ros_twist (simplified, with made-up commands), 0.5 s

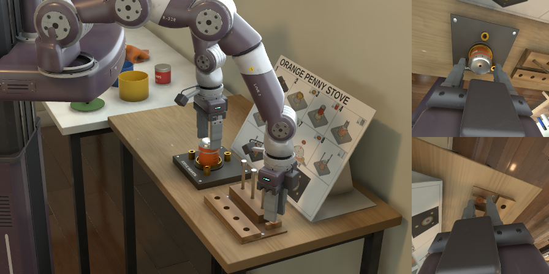R 524 -258 51, -1 0 -100, -56 -83 1, 28. L 369 23 96, 1 -1 -100, 44 -90 1, 66. Base. Camera 379 -1568 877, -1 90 -44, 100 2 1

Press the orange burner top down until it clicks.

right_twist: {linear: {x: 0.000, y: 0.000, z: 0.000}, angular: {x: 0.00, y: 0.00, z: 0.00}}
right_gripper: {position: 0.028}
left_twist: {linear: {x: 0.000, y: -0.001, z: 0.019}, angular: {x: 0.00, y: 0.00, z: 0.00}}
left_gripper: {position: 0.066}
cmd_vel: {linear: {x: 0.000, y: 0.000}, angular: {z: 0.000}}
